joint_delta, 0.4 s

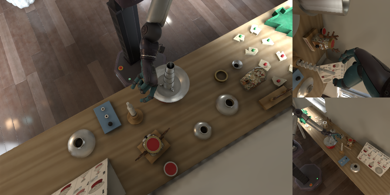R joints -19 56 -55 105 -3 -17 -14, 567 -318 1119, 0 -81 -59, 100 -1 0, 55, tips 15 12 125, 24 81 126, 6 82 125, -10 40 66, -22 39 60. Torso joints 852. Base. Camera 812 -409 1776, -30 15 -94, 60 80 -7

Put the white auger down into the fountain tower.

R503506498500500490497501t500499500i500501500m500500500l500500500
